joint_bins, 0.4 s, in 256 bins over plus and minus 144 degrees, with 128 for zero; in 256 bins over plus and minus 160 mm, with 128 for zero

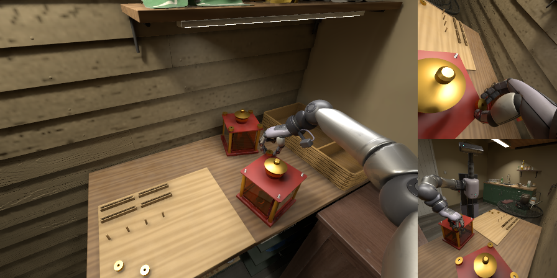R joints 110 40 59 52 -35 -65 -60, 626 -227 157, -1 0 -100, 53 84 0, 22, tips 12 21 105, 20 56 105, 5 55 106, -8 34 55. Torso joints 737. Base. Camera 139 -4 593, 79 -2 -61, -2 -100 0

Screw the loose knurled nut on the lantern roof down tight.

141 130 113 147 116 148 166 53 128 129 128 128 125 128 128 126 128 128 128 128 129 128 128 128
